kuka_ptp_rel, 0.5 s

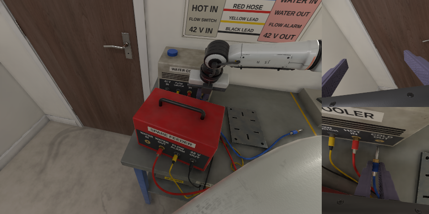R joints 99 73 -109 112 -110 77 85, 461 -416 929, 23 -21 -95, -67 -74 0, 14. L joints 79 70 -10 137 -108 91 28, 424 291 1395, 98 -13 -15, -17 -93 -31, 128. Torso joints 394. Base. Head -29 46. Camera 140 -39 1364, 61 -34 -72, -48 -87 0

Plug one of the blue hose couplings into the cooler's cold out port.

R: PTP_REL {A1 -1.09, A2 -0.79, A3 0.07, A4 -4.14, A5 0.31, A6 -1.94, A7 -2.89}
R: GRIP(0.1)
L: PTP_REL {A1 -0.08, A2 0.07, A3 0.09, A4 0.02, A5 0.05, A6 -0.04, A7 0.00}
